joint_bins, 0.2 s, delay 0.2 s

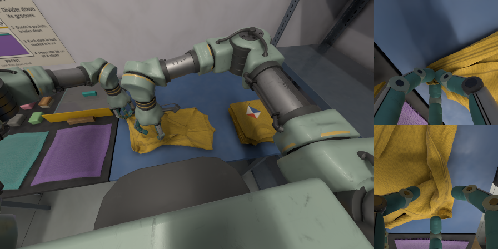R joints 94 7 -98 105 -117 96 100, 408 52 98, 0 3 -100, -85 53 2, 50, tips 0 -33 147, 29 16 147, -29 16 146. L joints 93 28 -112 78 -107 83 -67, 578 188 26, 0 0 -100, -3 -100 0, 2, tips 0 7 147, 9 -5 148, -9 -6 146. Torso joints 327. Base. Head -12 54. Camera 98 -13 551, 57 -12 -82, -20 -98 0

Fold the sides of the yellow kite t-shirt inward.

128 118 127 119 129 130 128 89 128 128 128 128 128 128 128 128 128 128 128 128 128 128 128 128 62 128 128 128 128 128 128 128 128 128 128 128 128 128 128 128
